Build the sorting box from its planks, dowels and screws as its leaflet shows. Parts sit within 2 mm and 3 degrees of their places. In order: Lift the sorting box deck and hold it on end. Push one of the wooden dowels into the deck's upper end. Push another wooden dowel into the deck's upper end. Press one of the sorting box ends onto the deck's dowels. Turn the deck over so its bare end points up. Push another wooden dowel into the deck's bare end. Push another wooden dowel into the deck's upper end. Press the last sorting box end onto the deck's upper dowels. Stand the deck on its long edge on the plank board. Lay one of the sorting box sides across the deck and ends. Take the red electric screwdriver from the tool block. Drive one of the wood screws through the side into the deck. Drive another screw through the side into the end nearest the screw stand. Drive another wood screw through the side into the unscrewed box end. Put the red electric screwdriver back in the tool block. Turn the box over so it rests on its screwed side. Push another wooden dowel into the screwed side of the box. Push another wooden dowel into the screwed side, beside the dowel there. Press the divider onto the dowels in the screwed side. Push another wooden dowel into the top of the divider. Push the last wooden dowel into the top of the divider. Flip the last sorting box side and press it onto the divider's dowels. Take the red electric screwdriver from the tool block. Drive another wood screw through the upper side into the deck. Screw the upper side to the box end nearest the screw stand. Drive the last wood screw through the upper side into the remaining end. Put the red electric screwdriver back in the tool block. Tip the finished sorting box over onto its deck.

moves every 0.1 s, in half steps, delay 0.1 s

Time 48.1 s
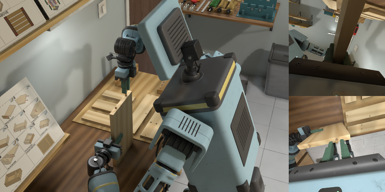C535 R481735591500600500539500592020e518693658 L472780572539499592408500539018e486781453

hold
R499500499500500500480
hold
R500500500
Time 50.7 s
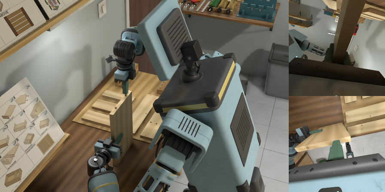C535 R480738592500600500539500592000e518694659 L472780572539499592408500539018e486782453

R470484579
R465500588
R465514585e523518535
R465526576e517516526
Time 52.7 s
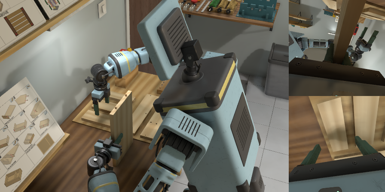C535 R447798638500600500538500592101e517730668 L472780572539499592408500539018e486781453

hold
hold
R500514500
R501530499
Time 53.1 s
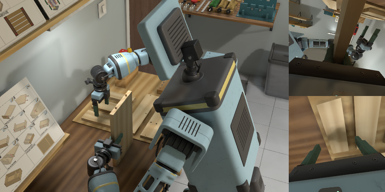C535 R446799638500600500538500592101e517731668 L472780572539499592408500539018e486781453

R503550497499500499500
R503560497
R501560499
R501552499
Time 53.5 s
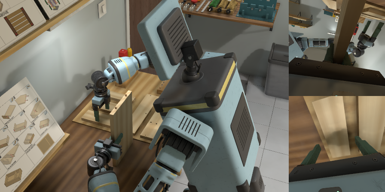C535 R447807638500600500538500592101e516736667 L472780572539499592408500539018e486781453

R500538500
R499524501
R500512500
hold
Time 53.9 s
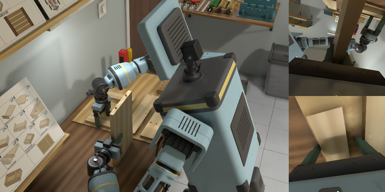C535 R447817638500600500538500592101e516740665 L472780572538499592408500538018e486781453

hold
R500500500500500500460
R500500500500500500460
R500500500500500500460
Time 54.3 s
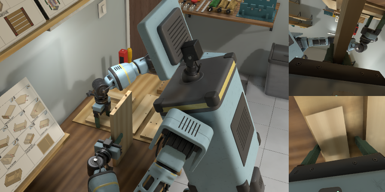C535 R447818638500600500538500592097e516741665 L472780572538499592408500538018e486781453

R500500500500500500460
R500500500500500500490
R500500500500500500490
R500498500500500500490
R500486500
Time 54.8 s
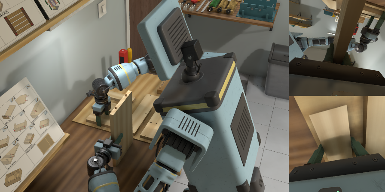C535 R447818637500600500538500592075e516741665 L472780572538499592408500538018e486781453

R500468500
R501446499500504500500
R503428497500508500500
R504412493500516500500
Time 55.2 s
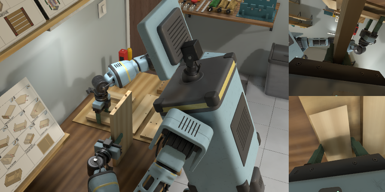C535 R447811637500600500539500592075e516737667 L472780572539498592408500539018e486781453

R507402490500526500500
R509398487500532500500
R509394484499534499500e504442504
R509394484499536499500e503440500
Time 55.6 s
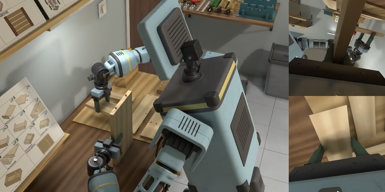C535 R448791636500600500555500584075e518727669 L472780572538499592408500538018e486781453

R509392484500536500500
R511396485500536500500
R509392484500536500500
R509394484499536499500
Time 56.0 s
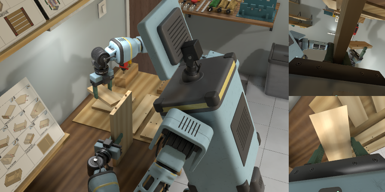C535 R450768632500600500575500566075e519715669 L472780572538499592408500538018e486781453

R511396483500536500500
R512402478500534500500
R515410473500534500500
R520424464500534500500e502454480
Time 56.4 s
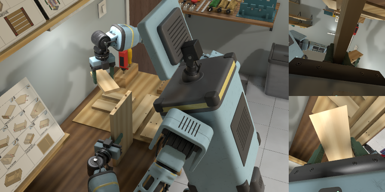C535 R452746629500600500590500543075e519704666 L472780572538499592408500538018e486781453

R525436455500532500500e505452480
R530450444500532500500
R534462434500530500500
R537480425499530499500
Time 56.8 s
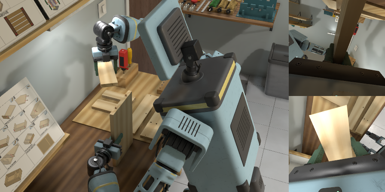C535 R458731619499600500598500519075e520694662 L472780572538499592408500538018e486781453

R541490418497530500500
R546498409499528501500
R549504406500528500500
R549506403499528499500
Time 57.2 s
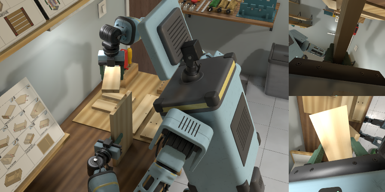C535 R465729604499600500600501500075e519690657 L472780572538499592408500538018e486782453

R549506403499528499500e488474457
R547508405500528500500e490470449
R546508406500526500500e489472447
R541514418499524501500
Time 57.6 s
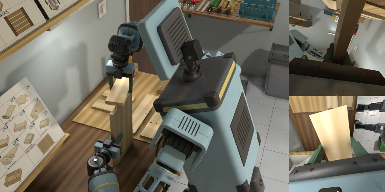C535 R477730581500600500597500476075e516684647 L472780572538499592408500538018e486781453

R534518434497520500500
R524520457499512499500
R513516474500506500500
R505508488500504500500
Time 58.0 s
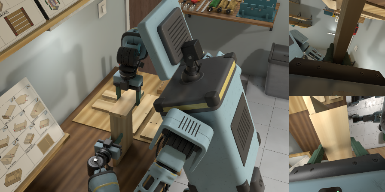C535 R485734566500600500593500463075e514681638 L472780572538498592408500538018e486781453

hold
hold
R493502510
R488504522
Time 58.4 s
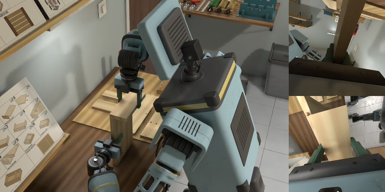C535 R486735565500600500592500461075e513681637 L472780572538499592408500538018e486781453

R481506535
R480510539499498499500
R484514529
R491516516
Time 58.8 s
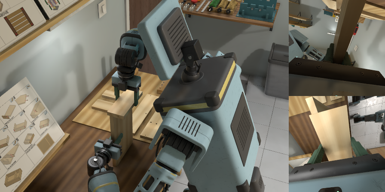C535 R482737571500600500592499462075e514684642 L472780572538499592408500538018e486781453

R496514507
R499514501
R500514500
R500516500
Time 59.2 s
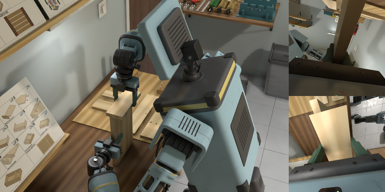C535 R481740573501600499592499462075e513686644 L472780572538499592408500538018e486781453

R500520500
R500522500
hold
R501522499498500496500
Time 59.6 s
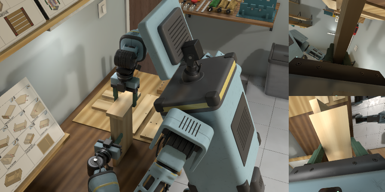C535 R481740573499600500592501462075e513686644 L472780572538499592408500538018e486781453

hold
R500520500
hold
R500516500
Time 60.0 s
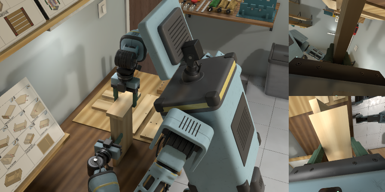C535 R481740573498600500592502462075e513686644 L472780572538499592408500538018e486781453

R501512499
R500506500
R500500500
R501496501
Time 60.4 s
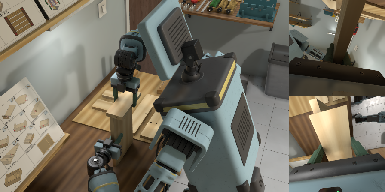C535 R481740573499600499592501462075e513686644 L472780572538499592408500538018e486781453

R503494500
R501494499
hold
hold
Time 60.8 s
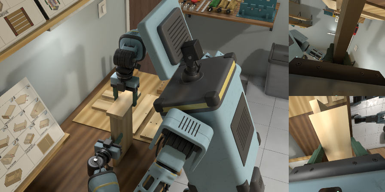C535 R481740573500600499592500462075e513686644 L472780572538499592408500538018e486781453

hold
R500502500
R499506499
R498506496
R497504494
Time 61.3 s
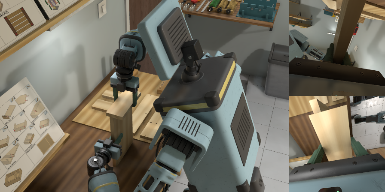C535 R481740573500600499592499462075e513686644 L472780572538499592408500538018e486781453

hold
R497502500
R497502503
R497502506
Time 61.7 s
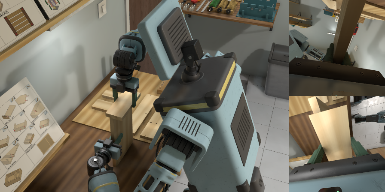C535 R481740573500600499592500462075e513686643 L472780572538499592408500538018e486781453

R499502507
R502502507
R505502507
hold
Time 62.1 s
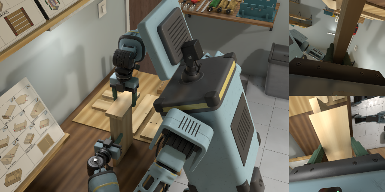C535 R481740573500600499593500462075e513686644 L472780572538499592408500538018e486781453

R504502504
R504502501e504494501
R506502500
R506502497 L500500500
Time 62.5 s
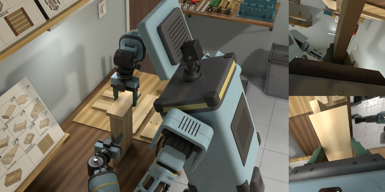C535 R481740574500600499592500462075e514686645 L472780572538499592408500538018e486781453

R504502496
R501502493
R498502493
R496502496
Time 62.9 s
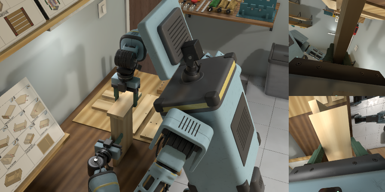C535 R482740573500600499592500462075e514685644 L472780572538499592408500538018e486781453

hold
R496502499
R497502500
R499504504
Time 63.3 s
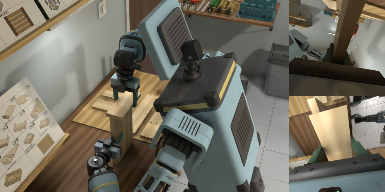C535 R481740572500600499592500462075e513685643 L472780572538499592408500538018e486781453

R500508506
R500512506
R500516503
R500518503
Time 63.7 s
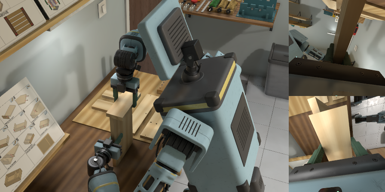C535 R481740573499600500593501462075e513685644 L472780572538499592408500538018e486781453

R500520503
hold
hold
R500508503
R502498504
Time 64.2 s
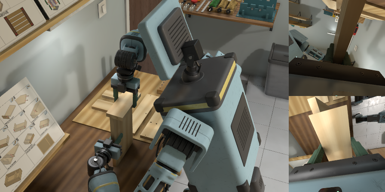C535 R481740573498600500592502462075e513685644 L472780572538499592408500538018e486781453

R505488510
R506478517
R511484526
R512496531
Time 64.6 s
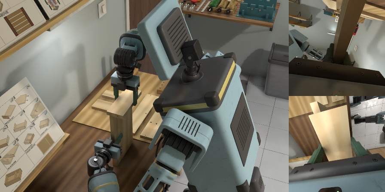C535 R482738575500600499592499462075e514685645 L472780572538499592408500538018e486781453

R509504525
R505504513
R502504504
hold
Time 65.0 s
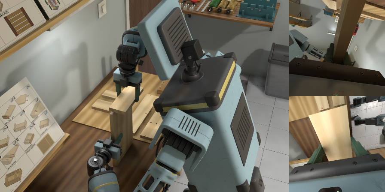C535 R484738580500600499592500462075e517686650 L472780572539499592408500539018e486781453

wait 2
R500500500
R501504501
R501508501
R500512500
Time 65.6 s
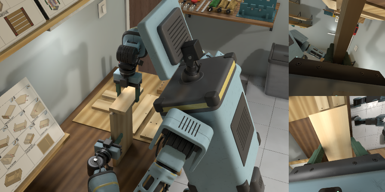C535 R484739580500600499592500462075e517686650 L472780572539499592408500539018e486781453

R500512500
R500512500
R500512503503500500500
R500512503
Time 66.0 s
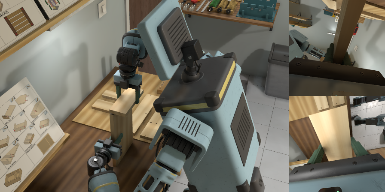C535 R484741580500600499592499462075e516687651 L472780572538499592408500538018e486781453

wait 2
R499508501
R499504501
R499502501
R500498500
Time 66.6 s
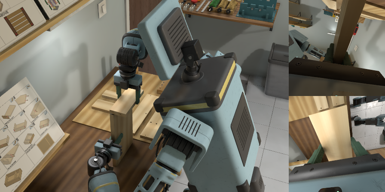C535 R484741579501600499592499462075e516687651 L472780572538499592408500538018e486781453

Re504490496
R500500500501500501515
hold
hold
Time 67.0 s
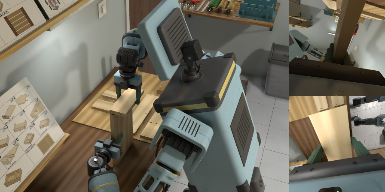C535 R484741579501600499592499462087e516686650 L472780572539499592408500539018e486782453

R499500501501500501500
R500502500
R498518496
R497536492
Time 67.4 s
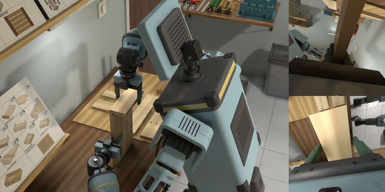C535 R484742579500600500592500462090e516686650 L472780572539499592408500539018e486782453

R494556486
R492568485499500501500
R494562486
R497546492
